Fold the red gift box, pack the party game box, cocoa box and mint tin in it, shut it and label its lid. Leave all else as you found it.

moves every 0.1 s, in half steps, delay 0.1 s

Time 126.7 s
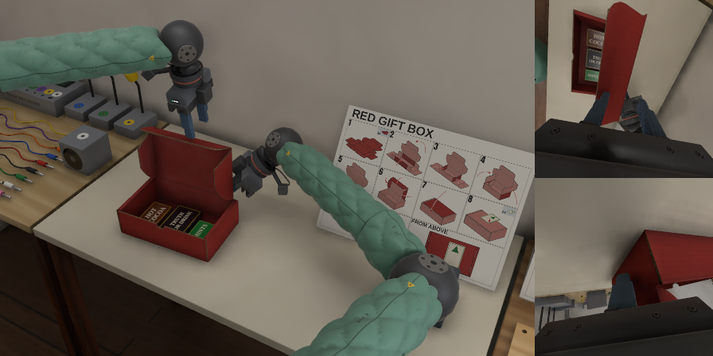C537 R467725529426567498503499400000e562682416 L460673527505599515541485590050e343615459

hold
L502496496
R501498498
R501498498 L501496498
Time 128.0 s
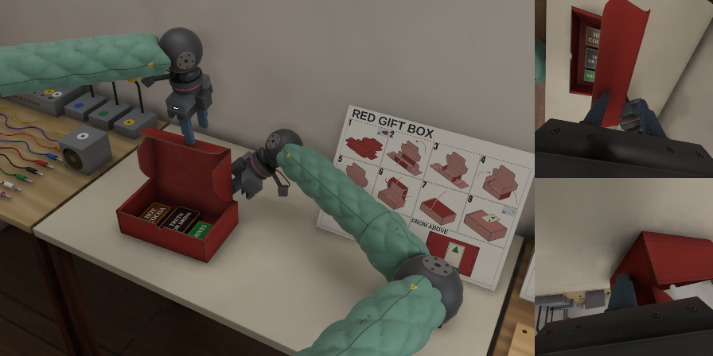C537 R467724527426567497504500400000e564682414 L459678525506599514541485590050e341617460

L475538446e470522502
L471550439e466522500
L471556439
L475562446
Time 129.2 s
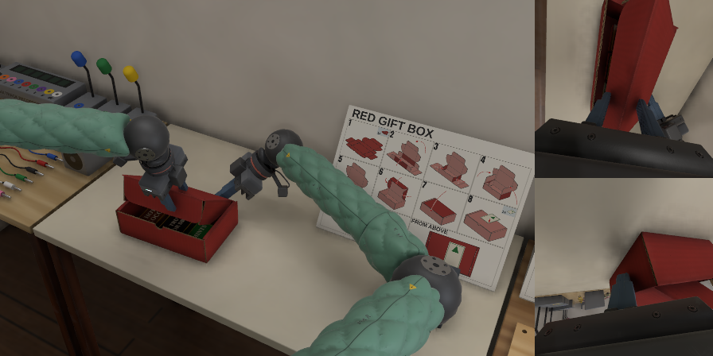C537 R467725527426567497504500400000e564682414 L449705503515593533539463584046e320625457

L493530487526500489506e484530500
L492526485498500499500e504520505
L490520481471500512512
L491510479456500519500
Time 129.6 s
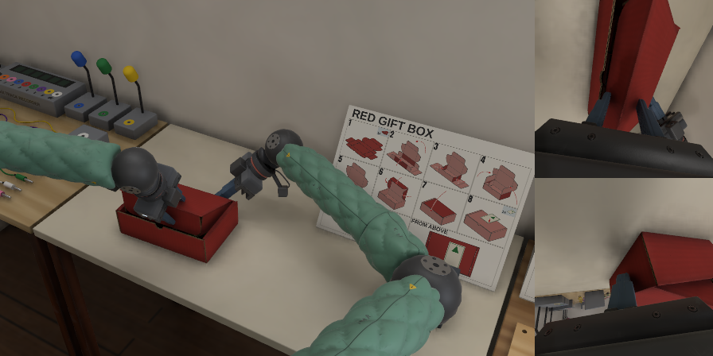C537 R467725527426567497504500400000e564682414 L447712501521587545537450579049e316628457

L492510480456500519500
L492510485459500517500
L492510489465500515500
L495506493478500511500
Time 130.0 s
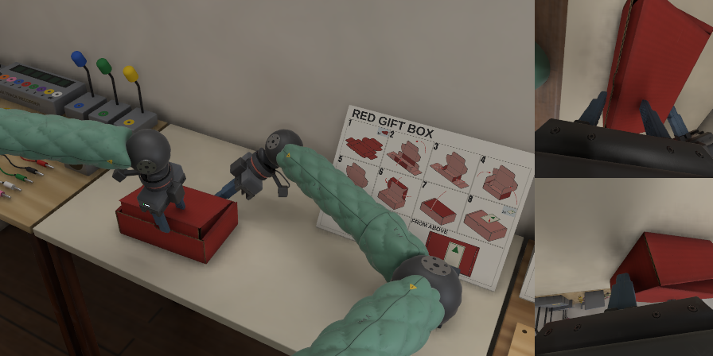C537 R467725527426567497504500400000e564682414 L446715497507599514542484590058e323628459

L497500496491500504500
hold
hold
hold
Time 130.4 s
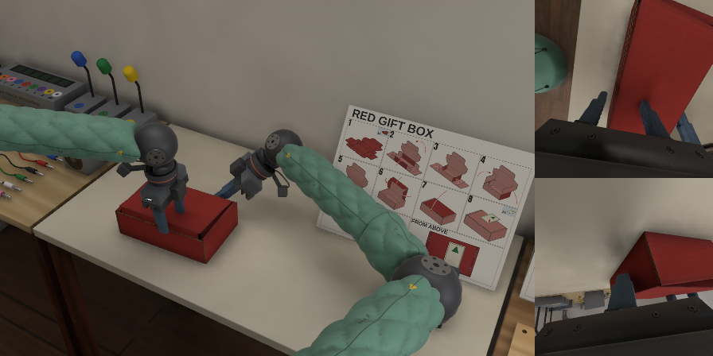C537 R467725527426567497504500400000e564682414 L445715497504600508542491590058e325629459

hold
R496496498 L498498499
R496496500 L496498500
hold
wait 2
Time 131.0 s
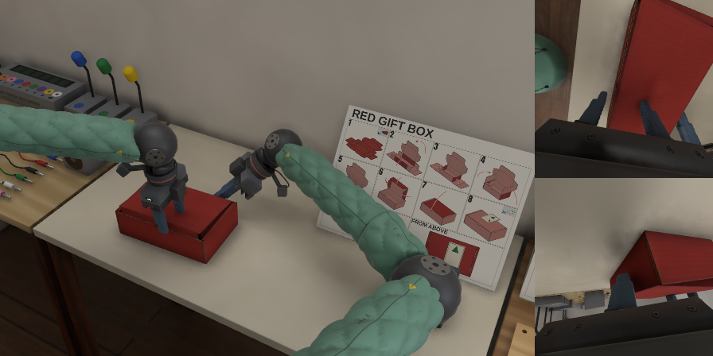C537 R467725527426567497504500400000e564682415 L445715497504600508542491590058e324629459

L497504496491500504500
L498508495485500508500
L498512495486500506500
L497510496
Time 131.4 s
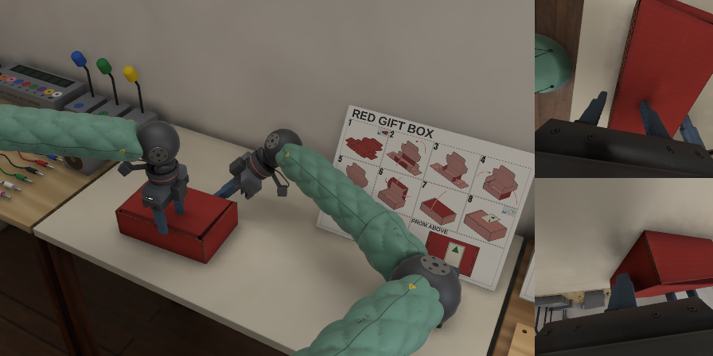C537 R467724527426567497504500400000e564682415 L445717497501600501542499591058e327631460

L496506498
L496498498
R502492505 L496478498
R511482513502500501500 L495456502500500500487
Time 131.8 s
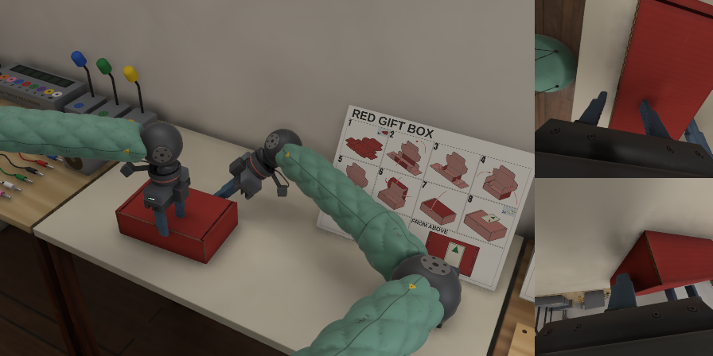C537 R467724527426567497504500400000e563682415 L445718496500600500542500591058e327631460

R540454515511508506500 L488438523e504478497
R571428506522518514510 L478436545500500500467
R592422488534528521507e585508414 L468452569
R593436466544534524508e598522385 L459474585502500501472
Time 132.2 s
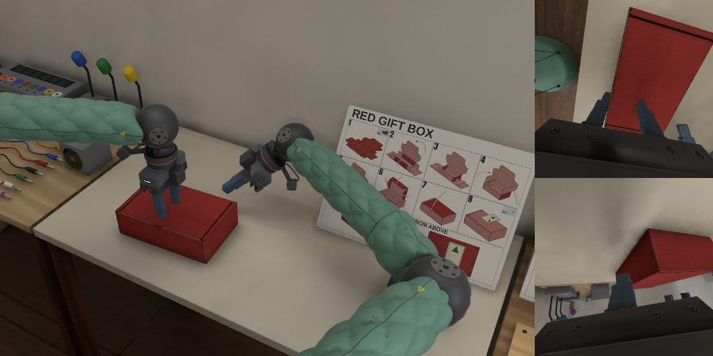C537 R477715530422562510496510401000e574681405 L443707503500600499542500591025e326626459

R589454443552540521500 L453486597
R581472425554540518506 L452490599500500500495
R573486414553540510500 L453490597
R570494412552538505500 L455490592
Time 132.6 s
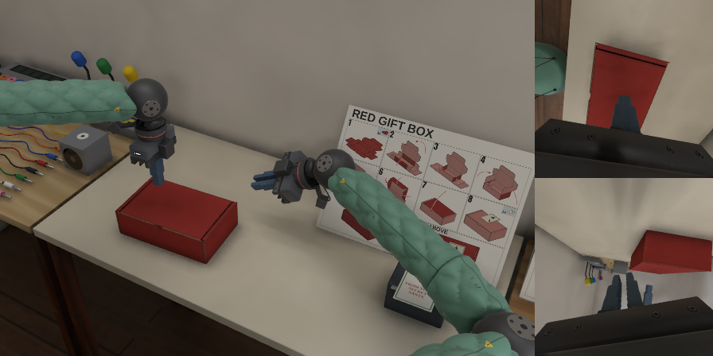C537 R495707518423541549467541415010e595684373 L434704523500600499542501591000e325628459

R547496434538528502500 L470492556
R522496464521514500500 L487496520
R508496481510506498500
R508498486507506499500
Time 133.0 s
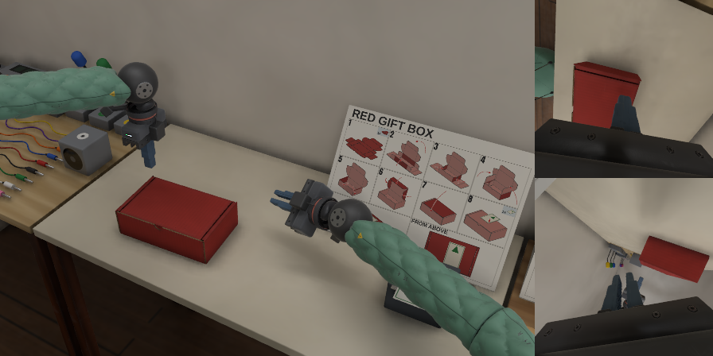C537 R503707507433527570454559433010e602682357 L429703533500600499542501591000e326630460

R508498484507506499500
R508496484507506499500
R507496483507506499500
R507496483508506498500
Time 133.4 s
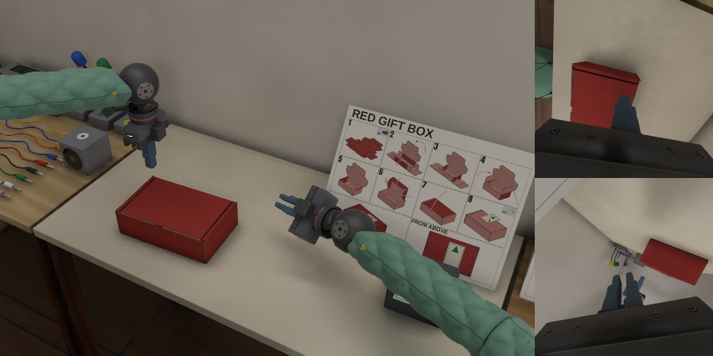C537 R506707504436524573452562438010e603681354 L429703533500600500542500591000e326630460

R507496483508506498500
R504496484508506498500
R502494483507504499500e503486499
R500492484507504499500
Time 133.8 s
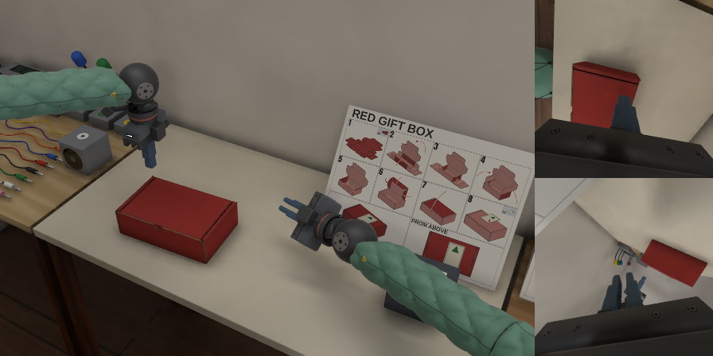C537 R508707501440521577450566443010e605677351 L429703533500600500542500591000e326630460

R500494482507506499500e504458509
R507496479508508498504e507444508
R517494473512510495500e509448496
R521496468512510495500e508470486
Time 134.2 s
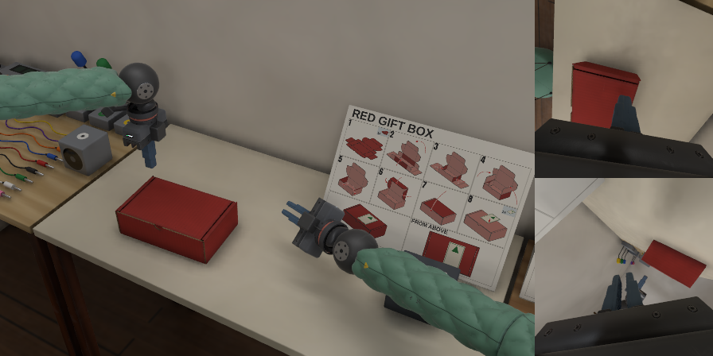C537 R510707498443517580448569449010e607666349 L429703533500600500542500591000e326630460

R522496467512512495500
R522498464512512495500
R518496466514510494500
R525496461515512492503
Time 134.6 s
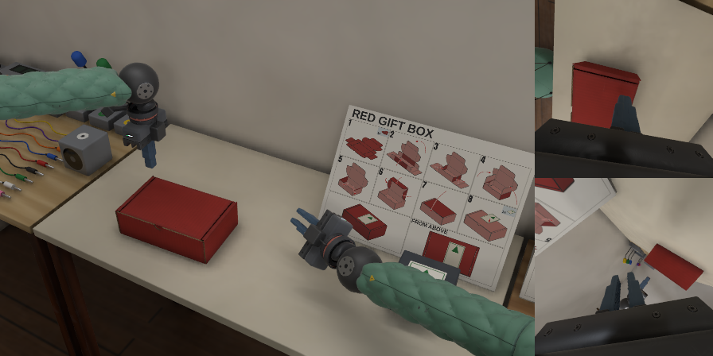C537 R515707491450511586447575460014e609660344 L429703533500600500542500591000e326630460

R545496438522518489500
R566494411527524483500
R577496398526524480500
R579496399523522478505
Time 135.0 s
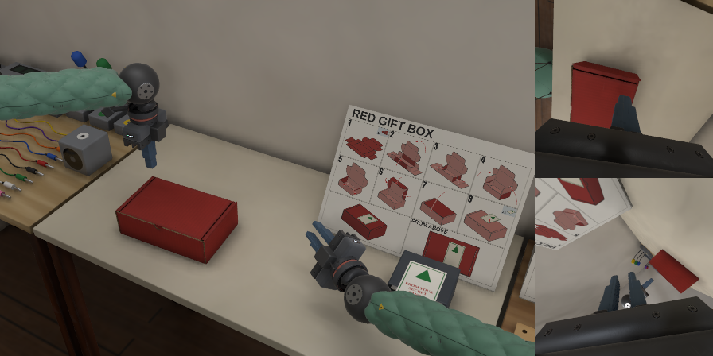C537 R525707479462502592450584478017e611660330 L429703533500600499542500591000e326630460

R580502402517518477500
R583506404513514475503
R586510408509508475500
R588516411504504475500
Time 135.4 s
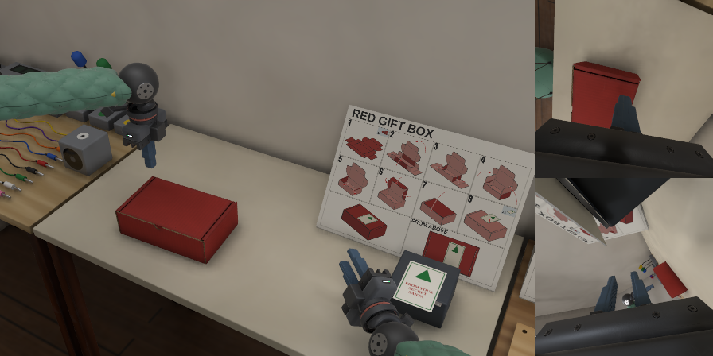C537 R543708456475495597465594496025e611653301 L429703533500600500542500591000e326630460

R591520415498500474500
R593526420495496472505
R592530429491492470500e483472430
R586532442491492470500
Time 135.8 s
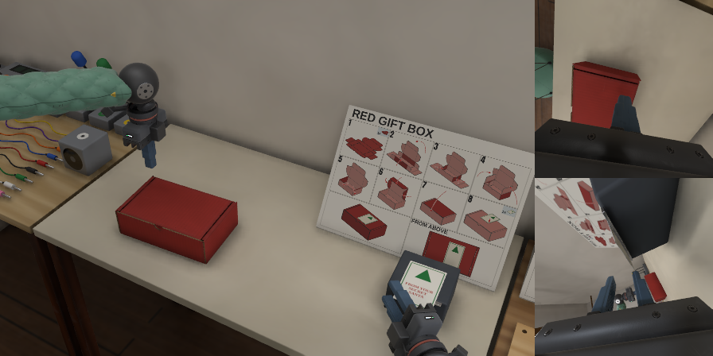C537 R560712441474500597481598495030e609646285 L429703533500600500542500591000e326630460

R557520465492494480500
R518506487
hold
hold
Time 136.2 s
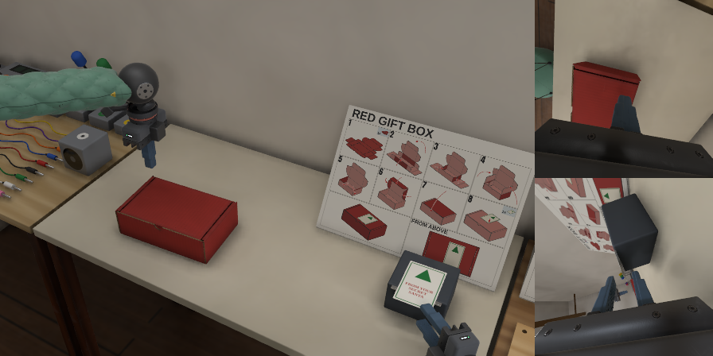C537 R572717433470509595495599489030e606642276 L429703533500600500542500591000e326630460

hold
hold
hold
hold
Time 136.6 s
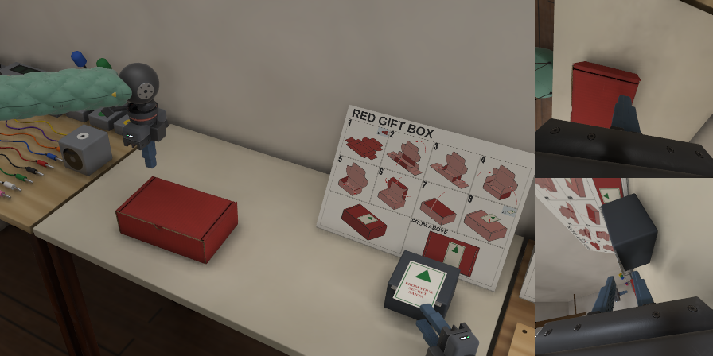C537 R572717433471509595494599489030e606642276 L429703533500600500542500591000e326630460

L496496498
hold
R496496498
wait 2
R496496516
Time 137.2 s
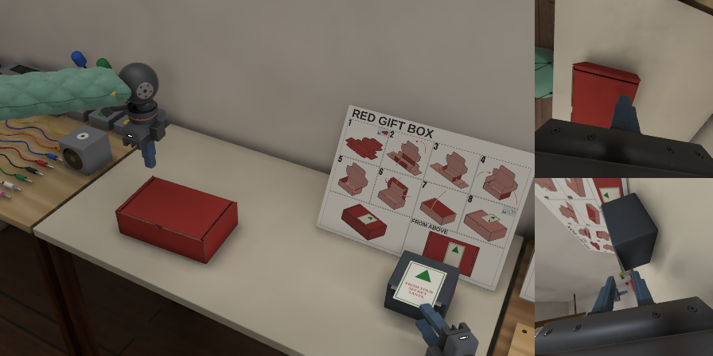C537 R572717433470509595494599489030e606642276 L429703533500600500542500591000e326630460

R494496533500502500496
R489496537
R489496528
R492496514
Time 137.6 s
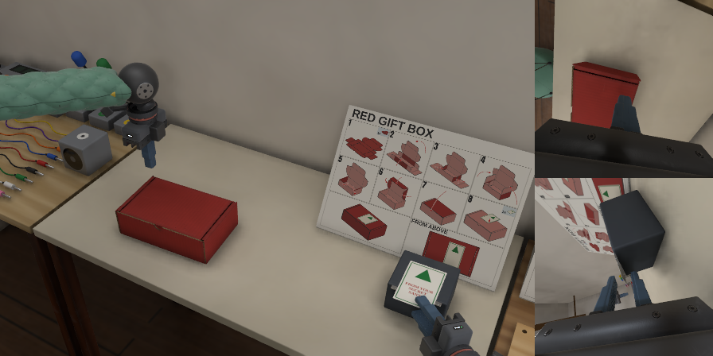C537 R571717439471509595494599489026e608644281 L429703533500600500542500591000e326630460

hold
hold
R499496497500500500486
R498496499
